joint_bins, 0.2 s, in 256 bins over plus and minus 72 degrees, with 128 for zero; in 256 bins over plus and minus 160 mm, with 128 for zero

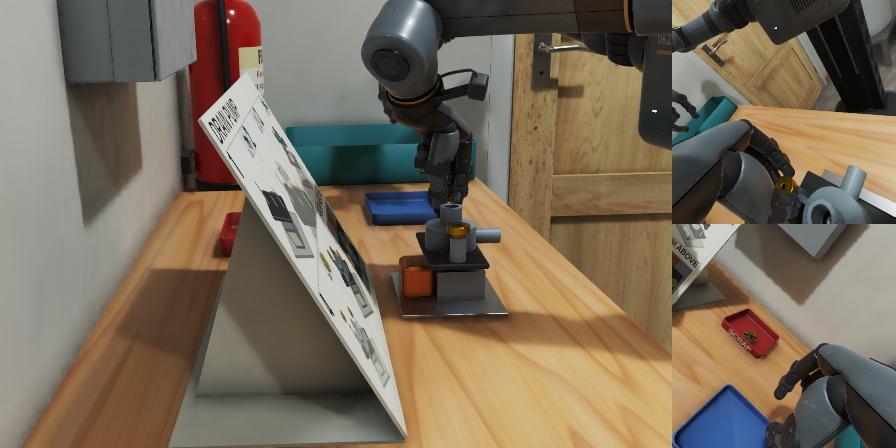R joints 71 89 -54 120 -102 72 -128, 509 -188 171, -1 0 -100, 100 0 -1, 14, tips 17 26 124, 25 67 125, 6 44 75, -13 40 66. L joints 88 60 -79 84 138 -87 -91, 551 150 109, 1 -2 -100, 64 77 -1, 17, tips 17 -31 123, 25 -64 125, 6 -65 124, -13 -42 57. Torso joints 515. Camera 858 1060 341, -17 -95 -27, -98 19 -2

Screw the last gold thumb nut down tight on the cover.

128 128 128 128 128 128 128 36 128 128 128 128 128 128 128 128 128 128 128 128 131 113 126 115 122 103 93 7 128 128 128 128 128 128 128 128 128 128 128 128 129
